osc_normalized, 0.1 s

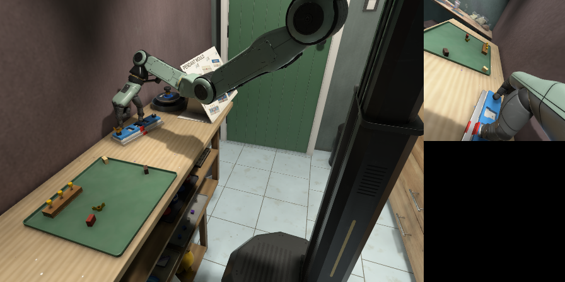R 747 -52 77, 1 0 -100, 35 94 0, 46, tips 19 11 149, 18 100 150, 8 52 89, -13 49 79. Base. Camera 65 713 585, 32 -78 -54, -93 -37 -2

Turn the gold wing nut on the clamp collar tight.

[0.006, 0.046, 0.004, 0.000, 0.000, 0.000, 0.18, 0.000, 0.000, 0.000, 0.000, 0.000, 0.000, 0.000, 0.000, 0.000, 0.000, 0.000, 0.000, 0.000, 0.000, 0.000]
